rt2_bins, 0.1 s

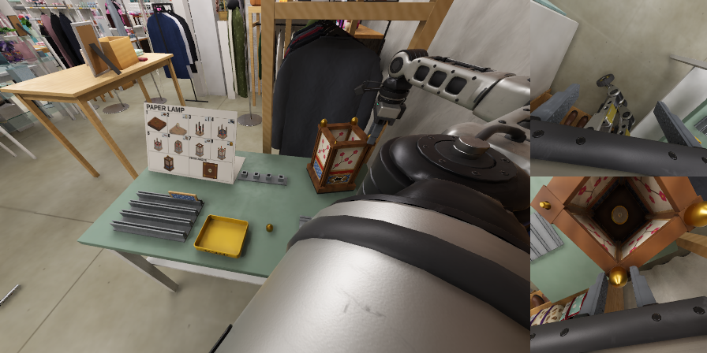R 149 -676 253, 0 0 -100, 31 -95 0, 33. L 240 400 331, 0 0 -100, 79 -62 0, 110. Base. Head -50 45. Camera 92 -62 573, 46 -54 -71, -77 -64 0

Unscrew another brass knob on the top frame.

0 128 128 128 128 128 86 178 128 128 128 128 128 128 0 128 128 128 128 128
